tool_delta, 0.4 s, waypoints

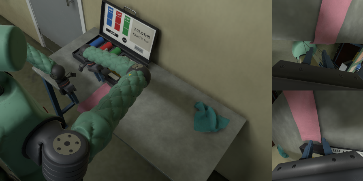R -181 1260 1055, 38 87 -32, -66 50 56, 30. L -323 1259 883, 39 87 -32, 66 -50 -56, 30. Base. Camera 1317, 3 79 61, 100 -3 0

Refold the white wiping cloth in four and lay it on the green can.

R501481497493500504516 L498500499507500508534
